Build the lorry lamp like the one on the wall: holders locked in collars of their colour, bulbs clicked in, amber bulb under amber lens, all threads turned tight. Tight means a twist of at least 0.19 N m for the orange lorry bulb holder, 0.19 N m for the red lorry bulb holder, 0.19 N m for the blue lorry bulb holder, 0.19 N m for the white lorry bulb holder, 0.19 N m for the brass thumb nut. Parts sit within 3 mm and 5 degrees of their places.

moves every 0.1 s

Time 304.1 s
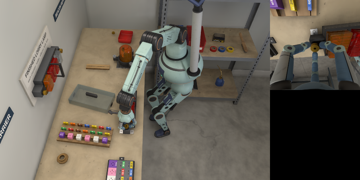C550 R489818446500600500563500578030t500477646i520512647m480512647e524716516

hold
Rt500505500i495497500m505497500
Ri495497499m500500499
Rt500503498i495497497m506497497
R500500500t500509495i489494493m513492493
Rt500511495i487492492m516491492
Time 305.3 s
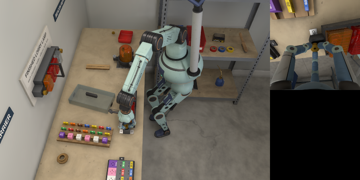C550 R489818446500600500574500567020t500482646i516508646m484510646e524716516

R500499500500553500500
R500499500500555500500t500511495i484493492m515490492
R500499500500555500500t500513494i482492491m516488490
R500499500500556500500t500514493i481491489m518487489
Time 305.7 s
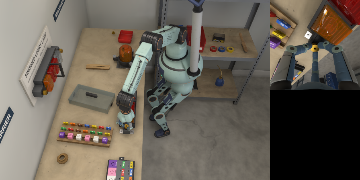C550 R489818446501600500600499493020t500482646i516508646m485510646e524716515

R500499500500556500500
R500499500499555500500
R499499500499556500500i480491489
R499499500500556500500
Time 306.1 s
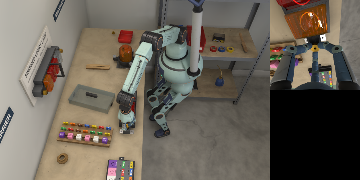C550 R489818446501600500562499421019t500483646i516508646m485510646e524716516

R499499500500556500500
R500499500500556500500
R499499500500556500500
R499499500500556500500
